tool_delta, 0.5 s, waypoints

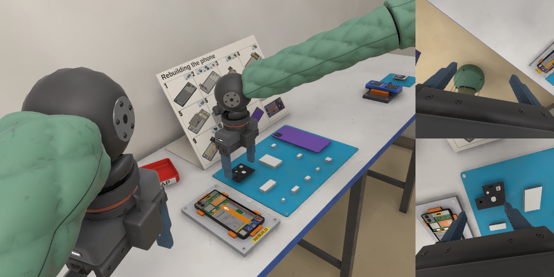R 19 519 711, 0 100 -1, 73 1 69, 78. L -123 326 249, 0 100 0, 41 0 91, 110. Camera 569, -7 51 86, 99 13 0

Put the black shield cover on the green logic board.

R510516517500500500501 L500500500
